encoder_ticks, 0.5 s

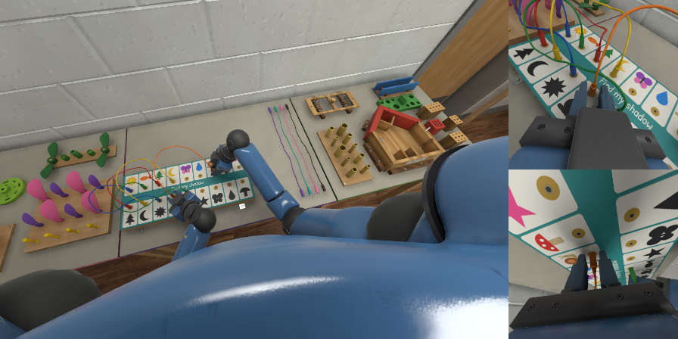R joints -25 12 99 25 -94 -52, 476 73 65, 7 49 -87, -99 13 0, 23. L joints -31 -25 121 -57 -79 77, 392 241 65, 64 58 -51, 67 -74 0, 23. Torso joints 603. Base. Camera 92 -13 769, 45 -9 -89, -20 -98 0
1761,2185,3175,2327,982,1459,23,1691,1762,3425,1396,1149,2919,23,603,0,0,2048

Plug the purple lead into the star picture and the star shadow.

1786,2193,3244,2343,906,1473,23,1617,1755,3493,1379,1057,2908,23,603,0,0,2048
